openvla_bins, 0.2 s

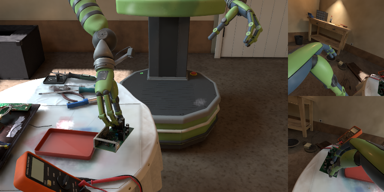R -80 69 905, 27 93 26, -29 34 -89, 29, tips 16 18 147, 22 62 144, 6 62 144. L 270 -183 965, -48 86 -15, -64 -23 74, 118, tips 15 27 141, 23 -110 144, 6 -110 144. Camera 604, -2 -85 -52

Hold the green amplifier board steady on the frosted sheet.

131 124 129 122 151 141 31 126 128 128 128 128 128 128 128 128 128 128 128 128 128 128 255 128 128 128 128 128 128 128 128 128
